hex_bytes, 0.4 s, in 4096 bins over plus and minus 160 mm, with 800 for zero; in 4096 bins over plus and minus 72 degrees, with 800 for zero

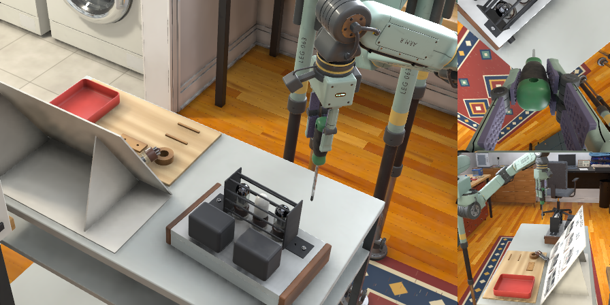R 205 796 986, 0 100 1, -23 -1 97, 31. Base. Camera 1037, 3 65 76, 100 -4 0

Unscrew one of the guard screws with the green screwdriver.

8B960D8087FC7FDD82D7E800800800
